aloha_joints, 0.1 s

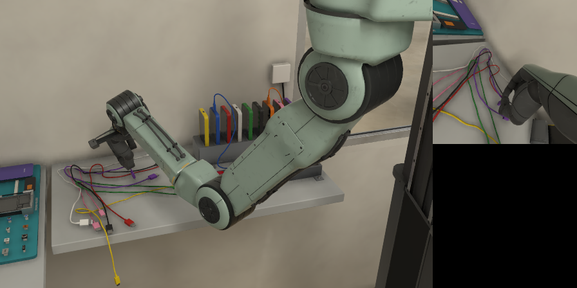R joints 46 31 83 -19 -80 8, 509 -529 908, -19 -11 -98, 49 -87 0, 0, tips 22 48 130, 25 61 131, 9 54 76, -13 52 67. Torso joints 645. Camera 285 672 1612, -2 -88 -47, -100 2 -1
[0.797, 0.538, 1.457, -0.339, -1.400, 0.143, 0.00, 0.022, 0.048, 0.130, 0.025, 0.061, 0.131, 0.009, 0.054, 0.076, -0.013, 0.052, 0.067, 0.645]

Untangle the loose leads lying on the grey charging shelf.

[0.755, 0.582, 1.375, -0.501, -1.491, 0.453, 0.00, 0.028, 0.078, 0.106, 0.032, 0.034, 0.106, 0.009, 0.054, 0.076, -0.013, 0.052, 0.067, 0.645]
